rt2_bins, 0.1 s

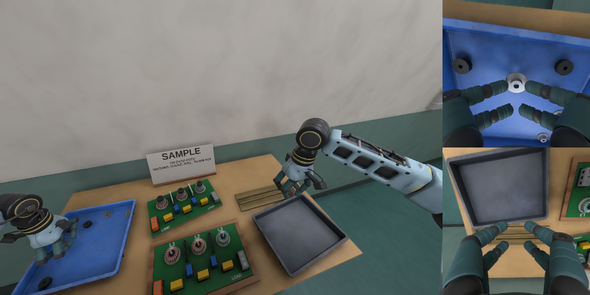R 415 -304 176, 0 0 -100, -10 100 0, 24, tips 19 -20 131, 19 20 131, -19 20 131, -19 -21 131. L 445 449 31, 0 0 -100, 99 17 0, 19, tips 18 18 108, 19 -18 109, -19 -11 105, -19 11 105. Base. Camera 139 -16 587, 80 -15 -58, -19 -98 0

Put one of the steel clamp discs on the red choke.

0 128 128 128 128 128 128 199 128 128 128 128 128 128 128 128 128 128 128 128 125 115 133 128 128 128 245 128 128 128 128 128 128 128 128 128 128 128 128 128 128 128
